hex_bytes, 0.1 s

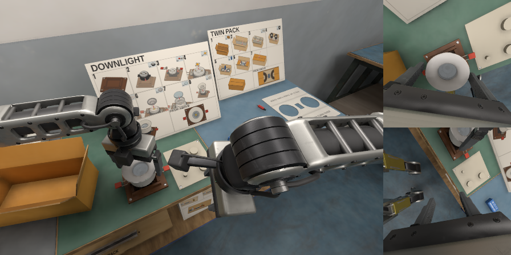R 43 351 160, -17 96 23, -9 -25 96, 58. L -145 424 257, 0 100 0, 98 0 -21, 107. Base. Head 6 46. Camera 1305, 0 72 70, 100 0 0

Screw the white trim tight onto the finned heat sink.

8008008008008008007908008008008008007F336A800800800800800
